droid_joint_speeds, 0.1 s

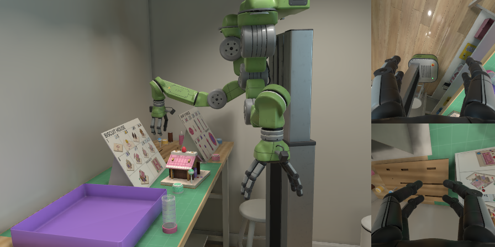R joints 16 -27 76 61 118 130 46, 443 -368 186, 2 -27 -96, 41 88 -23, 40, tips 18 -28 147, 18 28 146, -18 28 147, -18 -28 147. L joints 80 -43 73 79 126 140 -134, 133 493 156, 0 0 -100, 100 1 0, 126, tips 18 74 147, 18 -74 147, -18 -74 147, -18 74 147. Torso joints 807. Base. Camera 428 1319 496, -7 -98 -16, -100 8 -3

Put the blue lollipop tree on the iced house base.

[0.62, 0.68, -0.22, -0.56, 0.27, -0.11, -0.61, 0.68, 0.000, 0.000, 0.000, 0.000, 0.000, 0.000, 0.000, 0.000, 0.000, 0.000, 0.000, 0.000, 0.00, 0.00, 0.00, 0.00, 0.00, 0.00, 0.00, 0.00, 0.000, 0.000, 0.000, 0.000, 0.000, 0.000, 0.000, 0.000, 0.000, 0.000, 0.000, 0.000, 0.000, 0.000, 0.000, 0.00]
